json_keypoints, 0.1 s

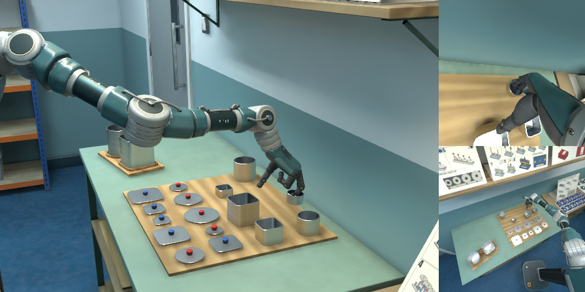R 148 -797 924, 11 21 -97, -17 -96 -23, 86, tips 15 -12 123, 20 101 125, 3 77 124, -9 38 59, -21 38 55. Base. Camera -1220 -682 1510, 95 4 -32, 3 -100 -2
{"arm": {"points": [135.7, -822.6, 1040.0, 157.4, -746.2, 935.7, 139.4, -847.5, 911.3], "thumb": [15.3, -12.0, 123.1], "index": [19.8, 100.7, 125.4], "middle": [2.9, 76.8, 124.1], "ring": [-9.4, 37.9, 58.6], "little": [-21.0, 37.5, 54.7]}, "base": [0.0, 0.0, 0.000]}

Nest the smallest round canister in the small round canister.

{"arm": {"points": [97.2, -840.7, 1044.1, 121.4, -765.7, 939.2, 99.8, -866.7, 915.6], "thumb": [15.2, -12.1, 123.2], "index": [21.1, 106.6, 123.8], "middle": [3.3, 71.0, 122.4], "ring": [-9.6, 37.9, 58.7], "little": [-20.6, 37.6, 54.6]}, "base": [0.1, 0.0, 0.000]}
